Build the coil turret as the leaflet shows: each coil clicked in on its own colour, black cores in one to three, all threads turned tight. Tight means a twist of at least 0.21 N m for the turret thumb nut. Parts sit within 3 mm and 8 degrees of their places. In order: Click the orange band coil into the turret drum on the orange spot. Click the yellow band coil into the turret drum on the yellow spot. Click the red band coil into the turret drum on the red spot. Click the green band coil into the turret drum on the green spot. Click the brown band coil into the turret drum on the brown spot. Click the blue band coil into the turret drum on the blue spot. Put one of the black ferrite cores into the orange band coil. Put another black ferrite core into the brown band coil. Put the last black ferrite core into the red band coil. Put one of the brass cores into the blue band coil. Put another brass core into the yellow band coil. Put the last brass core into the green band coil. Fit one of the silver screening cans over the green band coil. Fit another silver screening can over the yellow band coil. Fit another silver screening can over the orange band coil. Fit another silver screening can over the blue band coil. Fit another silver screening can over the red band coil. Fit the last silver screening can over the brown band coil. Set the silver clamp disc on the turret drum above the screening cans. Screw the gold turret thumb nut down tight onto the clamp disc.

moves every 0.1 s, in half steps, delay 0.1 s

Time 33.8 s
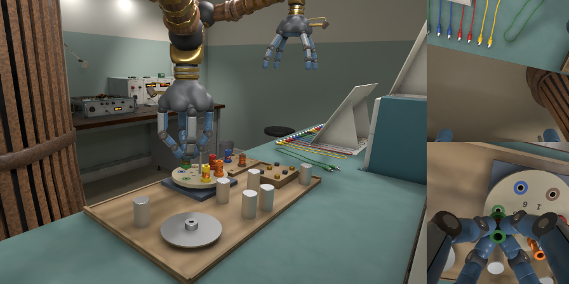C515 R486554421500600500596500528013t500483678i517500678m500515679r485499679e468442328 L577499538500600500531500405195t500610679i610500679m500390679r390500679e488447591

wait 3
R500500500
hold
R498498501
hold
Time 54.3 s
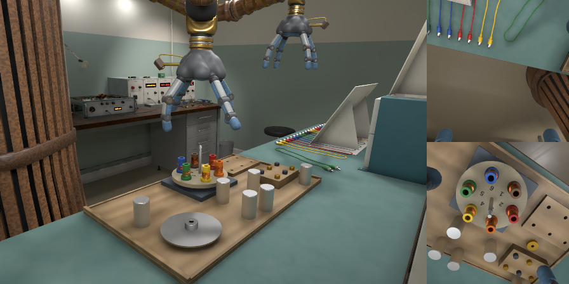C515 R493536435500600500581500559167t500406679i646500657m500592679r356500660e482427340 L577499538500600500531500405195t500610679i610500679m500390679r390500679e488447591

R500428503t500506500m500488500e502454499
R501426507t500507500m500488500e503456500
R505428513500502500500t500508500m500488500e506460505
R513434520500504500500t500508500m500488500e511464514 Le507502492
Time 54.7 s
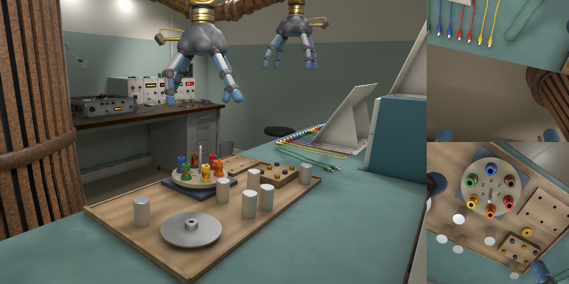C515 R494520436500600500581500559145t500413679i646500657m500578679r356500660e482417339 L577499538500600500531500405195t500610679i610500679m500390679r390500679e488447591

R519448528500506500500t500508500m500488500e518474526
R527464535500508500500t500508500m500488500
R540482538500510500500t500509500m500488500
R547498537501512502500t500509500m500488500
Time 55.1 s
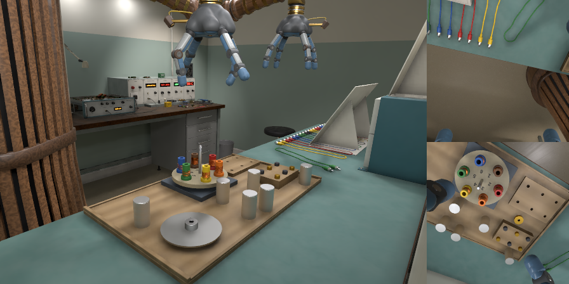C515 R500510443500600500584500555121t500423679i646500657m500564679r356500660e486411343 L577499538500600500531500405195t500610679i610500679m500390679r390500679e488447591

R556510533500514500500t500509500m500488500
R562520525500516500500t500511500m500488500e523520536
R564530514502516499500t500512499m500488496e517522532
R562536502500514497500t500512500m500488492e512526521
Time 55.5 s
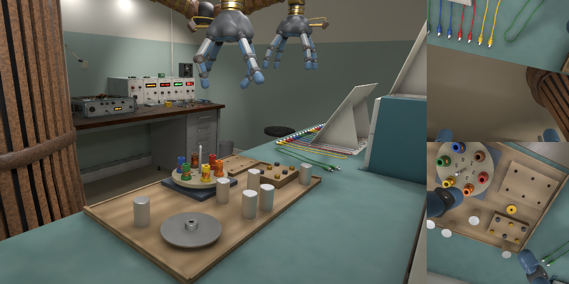C515 R513513450499600499589501545095t500435679i646500657m500550679r356500660e491414352 L577499538500600500531500405195t500610679i610500679m500390679r390500679e488447591

R559540492500514497500t500513499m500489489e508532517
R558542483500514497500t500512500m500488487e502534506
R552548475502512499500t500512496m500489491e500534503
R545552473502510499500t500512492m500496495
